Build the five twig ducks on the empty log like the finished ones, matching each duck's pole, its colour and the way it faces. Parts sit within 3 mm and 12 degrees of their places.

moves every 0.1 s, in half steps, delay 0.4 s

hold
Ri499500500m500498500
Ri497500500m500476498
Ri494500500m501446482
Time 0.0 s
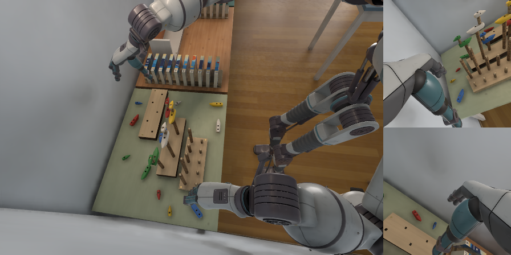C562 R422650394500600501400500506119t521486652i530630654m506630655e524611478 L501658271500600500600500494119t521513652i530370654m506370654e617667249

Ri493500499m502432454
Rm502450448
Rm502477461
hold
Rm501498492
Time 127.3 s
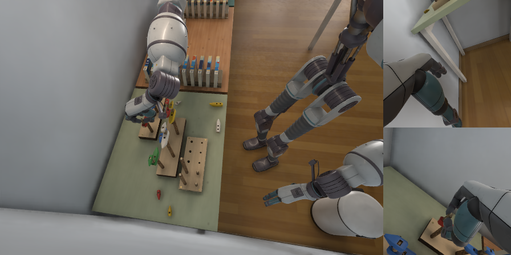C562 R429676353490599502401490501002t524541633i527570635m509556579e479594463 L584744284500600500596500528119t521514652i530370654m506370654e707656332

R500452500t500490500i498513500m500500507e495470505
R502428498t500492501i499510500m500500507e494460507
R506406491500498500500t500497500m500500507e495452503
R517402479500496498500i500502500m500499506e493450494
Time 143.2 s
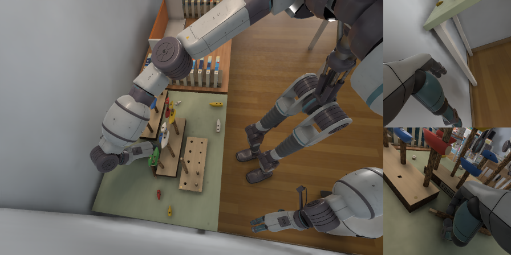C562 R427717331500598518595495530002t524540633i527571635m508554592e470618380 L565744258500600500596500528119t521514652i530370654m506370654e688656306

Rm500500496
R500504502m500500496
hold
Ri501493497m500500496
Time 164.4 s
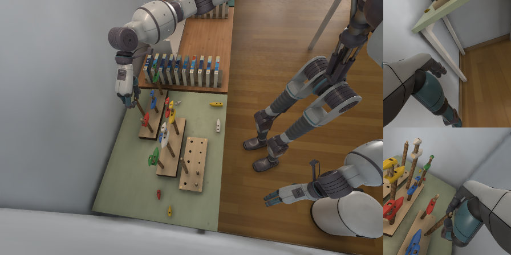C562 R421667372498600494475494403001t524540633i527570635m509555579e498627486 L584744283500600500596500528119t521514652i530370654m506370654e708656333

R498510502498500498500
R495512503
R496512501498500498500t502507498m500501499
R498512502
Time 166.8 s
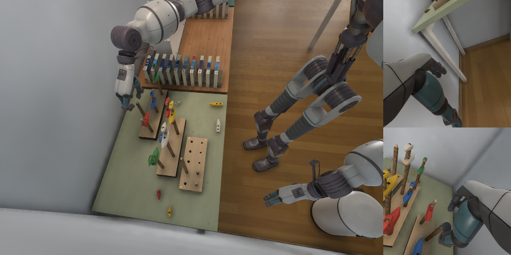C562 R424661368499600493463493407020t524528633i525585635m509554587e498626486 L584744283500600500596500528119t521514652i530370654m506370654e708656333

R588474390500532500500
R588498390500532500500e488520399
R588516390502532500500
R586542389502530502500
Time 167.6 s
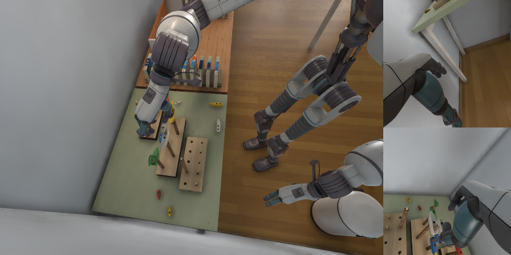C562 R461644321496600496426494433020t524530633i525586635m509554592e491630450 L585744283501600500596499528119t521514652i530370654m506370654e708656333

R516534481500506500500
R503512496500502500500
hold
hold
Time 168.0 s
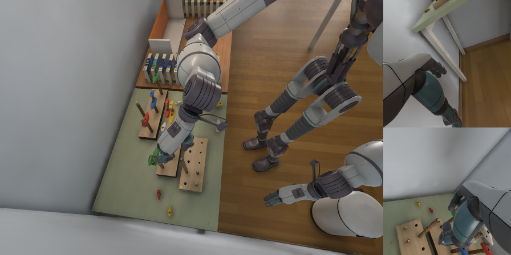C562 R473658306495600496417494445020t524530633i525586635m509554592e495638435 L585744283501600500596499528119t521514652i530370654m506370654e708656333

R500500500
R500502500t500501500i500498500
R500510500t500505500i500495500
R500522500
R500530500i500495500
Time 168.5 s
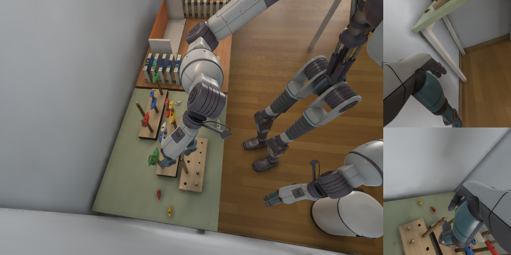C562 R474660305495600497416494446020t524530633i525586635m509554592e497640433 L585744283500600500596500528119t521514652i530370654m506370654e708656333

R500532500t500502500i500495500
R500524500i501495500
R500516500t500502500i501495500
Rt500503500i501495500
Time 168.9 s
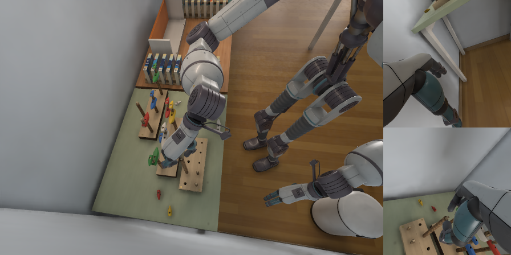C562 R474663305495600497416494446014t524534633i526582635m509554592e497641433 L585744283500600500596500528119t521514652i530370654m506370654e708656333

Rt500503500i500495500
Rt500504500i500495500
Rt500504500i500495500
Rt500504500i501495500
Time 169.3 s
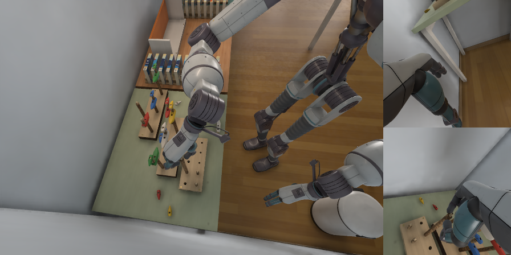C562 R474668305495600497416494446009t524536633i527576635m509554592e499643434 L585744283500600500596500528119t521514652i530370654m506370654e708656333

Rt500501499i500499499
R500500500t501503497i501497497m500500498
R500494500t501506497i501494496m500499496
R500484500t501507497
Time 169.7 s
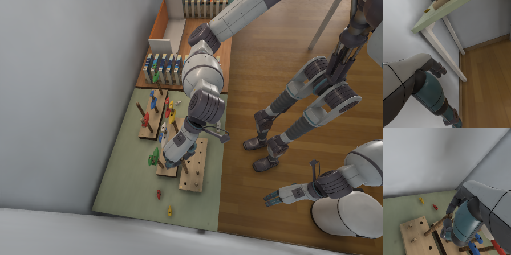C562 R474668305495600496416494446003t524539634i527571636m509554592e499644434 L585744283500600500596500528119t521514652i530370654m506370654e708656333

R502456502t501507498i501493497m500500496
R505430507i501493497m500500496e480470496
R514406531m500500496e473462511
R526396563t501507497m500500496e475464534
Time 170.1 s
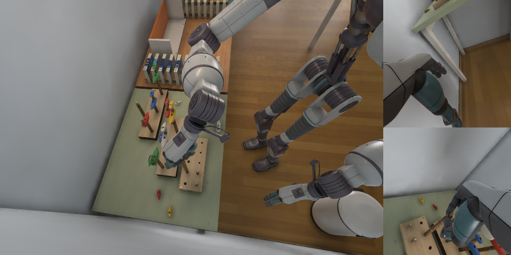C562 R474666305495600497416494446001t524540632i527570635m509554589e499643434 L585744283500600500596500528119t521514652i530370654m506370654e708656333

R540392602m500500496e479470563
R546386632e481468582
R541388645m500500496e483464592
R529392643502498498500e485460593
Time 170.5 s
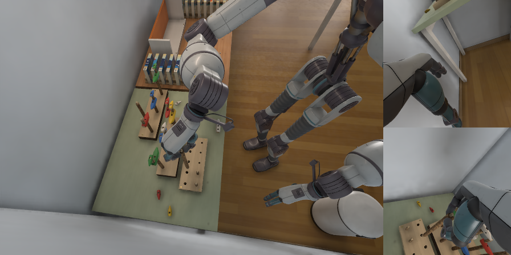C562 R476649311495600496416493446001t524540633i527570635m509554585e494637436 L585744283500600500596499528119t521514652i530370654m506370654e708656333

R515406636e479432610
R502428629m500502499e487424622
R485456623e506444626
R472480617e529472625
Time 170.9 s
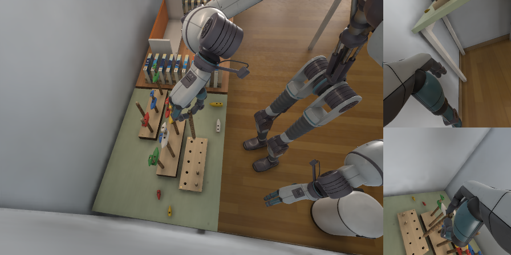C562 R484626339494600495416492446001t524540633i527570635m509554580e491630455 L585744283500600500596500528119t521514652i530370654m506370654e708656333

R457496608e540482623
R442496600
R426500591
R413500584
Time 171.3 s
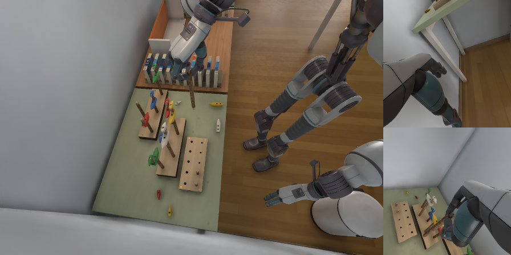C562 R483616364494600496417493445002t524540633i527570635m509556579e492619481 L585744283500600500596499528119t521514652i530370654m506370654e708656333

R398500577
R383502570e531492547
R369506563e519500526
R360516553
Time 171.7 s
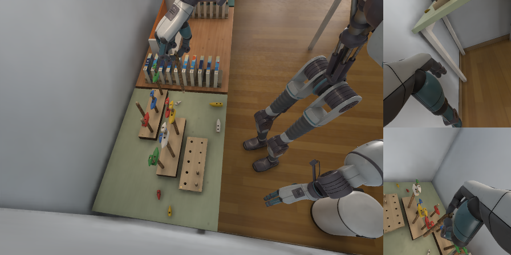C562 R468616384495600497417494445002t524540633i527570635m509556579e502615502 L585744283500600500596500528119t521514652i530370654m506370654e708656333

R369542542
R388566530500500502500
R427592516
R464604505
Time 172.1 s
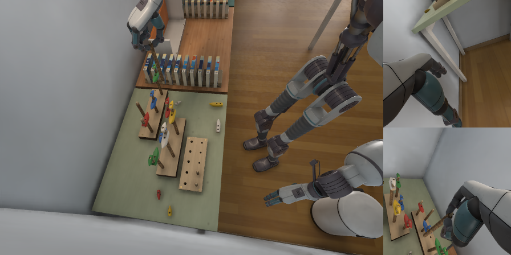C562 R443617397496600497417495445002t524540633i527570635m509556579e506614509 L585744283500600500596500528119t521514652i530370654m506370654e708656333

R492612500
R500612498
R502602498
R500588498e523526507
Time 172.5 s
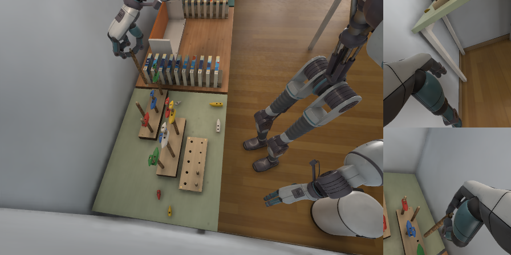C562 R426631401496600497417495445002t524540633i527570635m509556579e507617508 L584744283501600500596499528119t521514652i530370654m506370654e708656333

R500558498
R500532498
hold
hold
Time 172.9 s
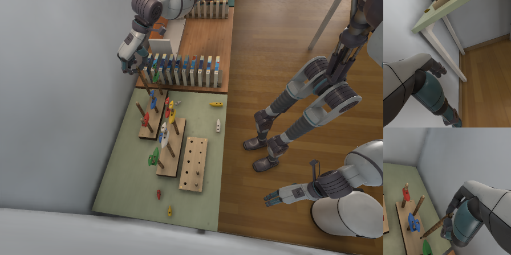C562 R426652402495600497417494445002t524540633i527570635m509556579e513625509 L585744283500600500596500528119t521514652i530370654m506370654e708656333

hold
R500500500
hold
R498504500
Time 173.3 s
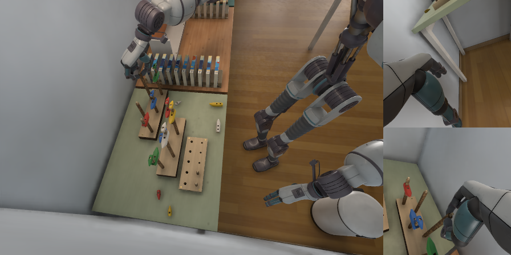C562 R426659401495600497417494445002t524540633i527570635m509556579e515628510 L584744283500600500596500528119t521514652i530370654m506370654e708656333

R494508499
R495510497
R496510497
R498512500
R500514500
R502512500500502502500
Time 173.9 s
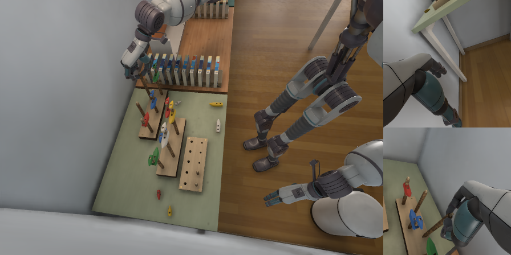C562 R425659401495600497417494445002t524540633i527570635m509556579e515628510 L585744283500600500596500528119t521514652i530370654m506370654e708656333

R506510501499504504500
R508510502499506504500
R504510501
R500510500
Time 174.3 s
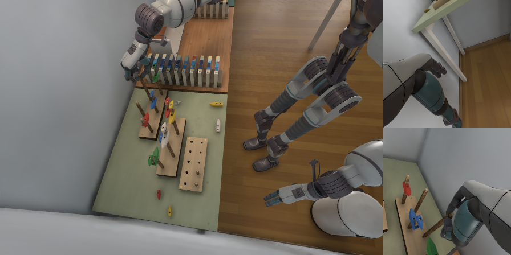C562 R425662401495600497417494445002t524540633i527570635m509556579e515629509 L585744283500600500596500528119t521514652i530370654m506370654e708656333

R500512500
R500514500
R500510500
hold
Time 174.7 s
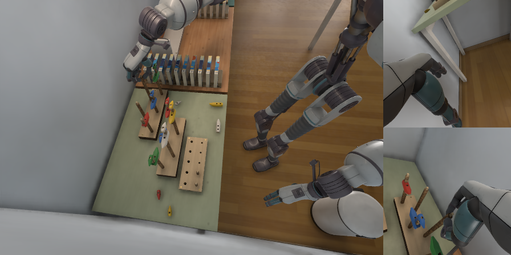C562 R426664401493600496415492447002t524540633i527570635m509556579e517630510 L585744283500600500596500528119t521514652i530370654m506370654e708656333

hold
Rt501505499i501495498
R500498500t500501500i500498500
Rt500499500i500501500
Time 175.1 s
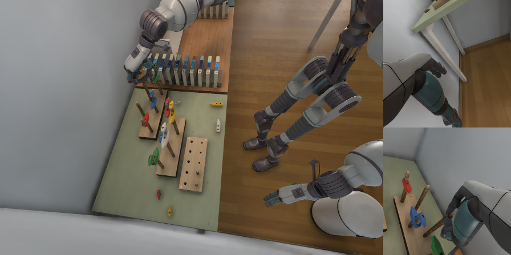C562 R426666401493600496415492447002t524541632i527570635m509556579e517631510 L585744283500600500596500528119t521514652i530370654m506370654e708656333

hold
R500502500t500499499i500501499
R500500500i500501499
R500486500t500497500i499503500
R504468501t501492501i499510500m500499505
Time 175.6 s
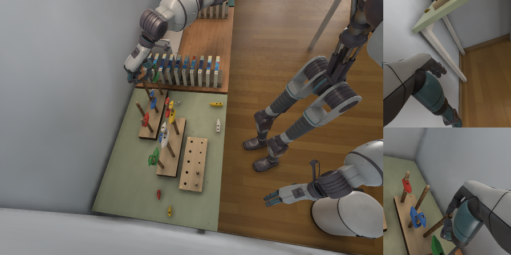C562 R426666401493600497415492447004t524539633i527571636m509556579e517631510 L585744283500600500596500528119t521514652i530370654m506370654e708656333

R516458499500496500500t500490501i498513500m500498509
R537460498502488500500t500491501i498513500m500498509
R572476497504478501500t500491501i499510500m500500507
R605496495504468503500t500495500i499506500m500500505
R630526492504462503500t500498500m500500504e545480558
